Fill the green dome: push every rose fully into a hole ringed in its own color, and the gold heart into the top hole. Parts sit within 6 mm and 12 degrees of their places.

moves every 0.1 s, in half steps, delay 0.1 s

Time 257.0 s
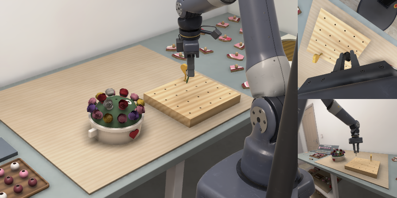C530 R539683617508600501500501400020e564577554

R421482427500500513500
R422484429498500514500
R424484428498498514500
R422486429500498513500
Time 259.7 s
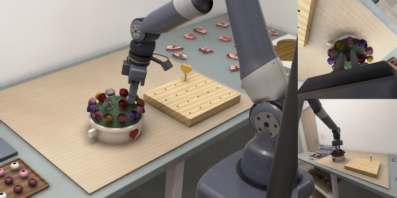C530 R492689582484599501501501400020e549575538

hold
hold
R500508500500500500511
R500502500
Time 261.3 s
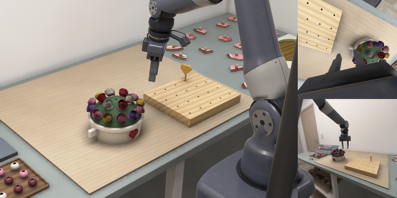C530 R509678601490600501484499401040e557574543

R556508595498518492500
R554510596498518492500
R552510595498516492500
R553512592500516491500
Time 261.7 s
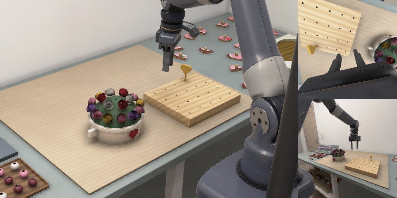C530 R521680622496600500471498404040e559580556

R553516592500518491500
R550520591499518494500
R549524590499518494500
R545528581498518492500
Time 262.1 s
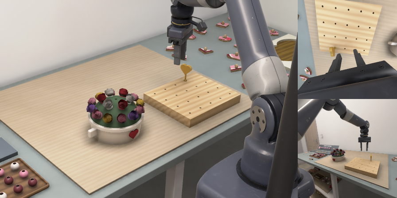C530 R534684644502600498457499410040e560592570

R533534560498516492500
R523540538499514494500
R510546517
R504548503502502499500
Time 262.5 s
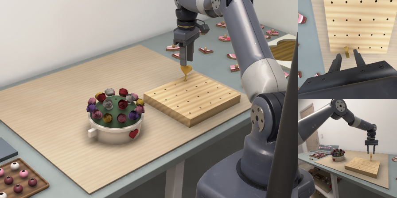C530 R541692656507600496447500415040e561605581

R499540498
R499526498
R499512498
R501504497
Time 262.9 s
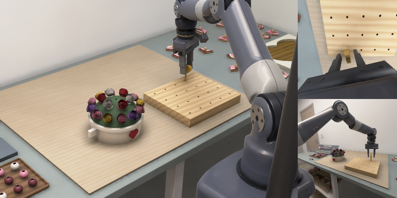C530 R541700656507600496447501415040e561609583

hold
hold
R501496497500508500500
R501496497500516500467
hold
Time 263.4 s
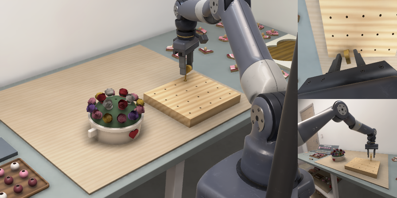C530 R541701656507600496446501416040e560609583

hold
hold
hold
hold
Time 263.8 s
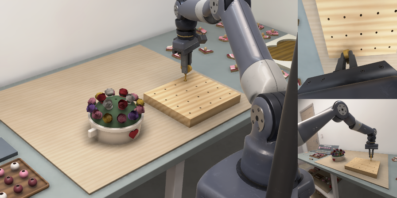C530 R541700656507600496441501419011e561609583

R501496497
R501486497
R501470497
R499450498500498500500
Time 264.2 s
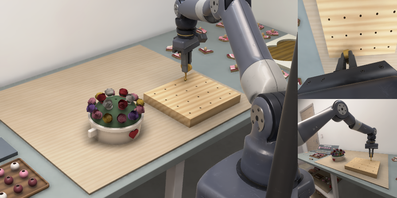C530 R541699656507600496441501419010e561609583

R497432495500492500500
R486422480500480500500
R473424462500470500500
R461430446499466498500
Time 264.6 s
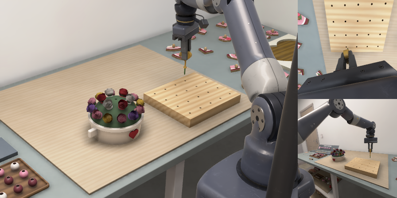C530 R539686654507600496447501415010e561603579

R453438434499464498500
R449448429500464500500
R448454427498464501500
R444460425498464501500
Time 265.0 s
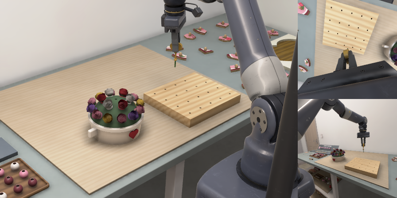C530 R528672640509600499475501403010e557591568

R443464421500464500500
R443470421500466500500
R441474422500464500500
R441478422498464501500
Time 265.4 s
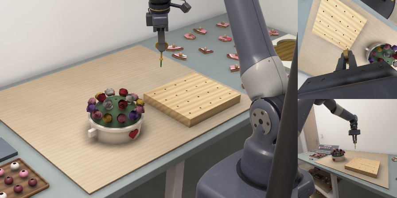C530 R514665623509600501501501400010e554582556

R440480420498464501500
R442486419498464501500
R441490417500464500500
R439494418500464500500
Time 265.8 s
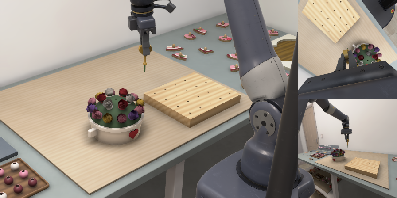C530 R501661606508600503529501404010e551577546

R440498420498464501500
R442506424498466501500
R447512430500466500500
R456518441500464500500
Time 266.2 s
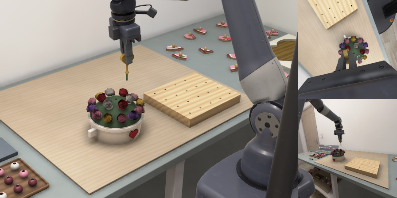C530 R487662590508600505553501415010e547576538

R470522456499466503500
R484522475499474503500
R493518490498484501500
R499510498
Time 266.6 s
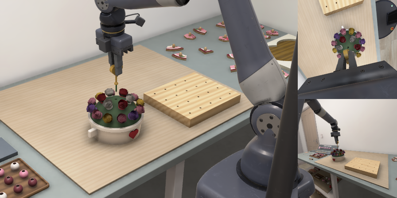C530 R481666582506600507570501429010e544576534

R502502499500498500500
hold
hold
R503510501
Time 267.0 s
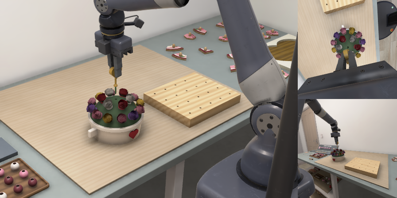C530 R481667581506600507572500430010e543576534

R504522500
R504526500498500501500
R503522501
R503522501
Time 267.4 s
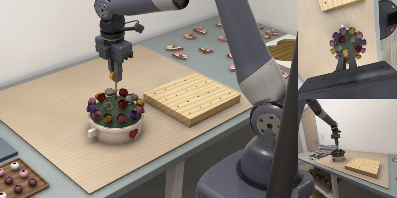C530 R481672582506600506572500430010e542577535

R503524501
R502532499
R502538499
R503532501
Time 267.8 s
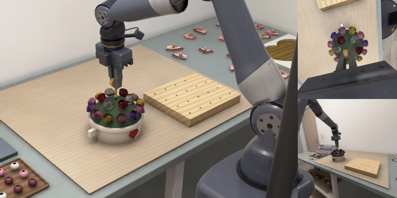C530 R481678582506600506572500430010e540579536

R503522501
hold
hold
R503510501500500500515
R501502502
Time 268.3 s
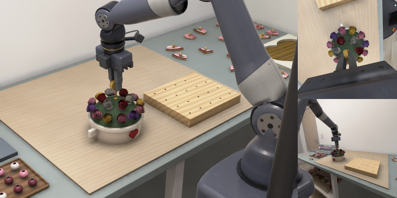C530 R481679581505600506572501430010e540579537

R501498502
R502490499
R502484499
R502472499500500500534
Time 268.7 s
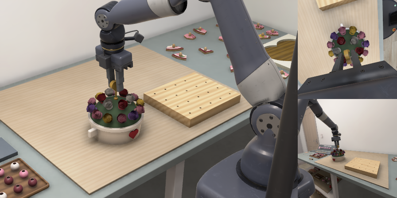C530 R481679582506600506572500430025e540579537

R504452498
R507436497
R520426486
R536428474
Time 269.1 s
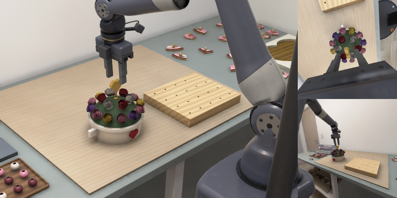C530 R481669581505600506572500430052e543576535

R553432462
R563440457
R565448456
R563454455
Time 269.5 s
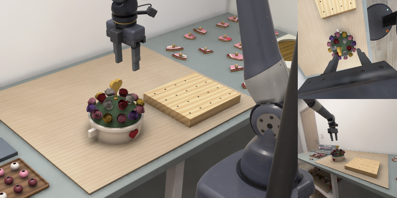C530 R491655574505600506572501430059e555569526

R556464460
R545474470
R532484478
R518492487
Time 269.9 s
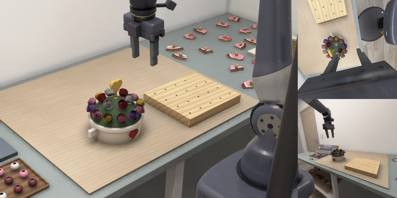C530 R502647565505600506572501430059e568564517

R508496494
hold
hold
hold
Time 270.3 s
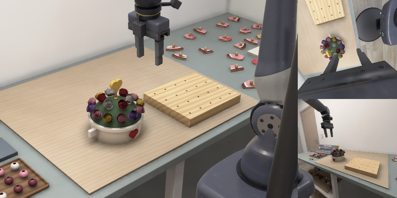C530 R505646563505600506572500430059e570563516

hold
hold
hold
hold
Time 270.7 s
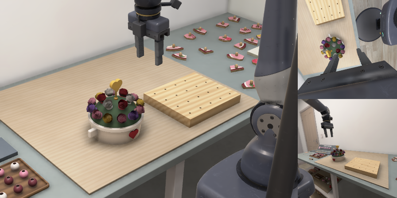C530 R505646563506600506572500430059e570563516

hold
hold
hold
hold
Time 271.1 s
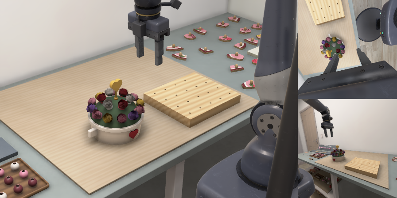C530 R505646563506600506572500430059e570563516

done
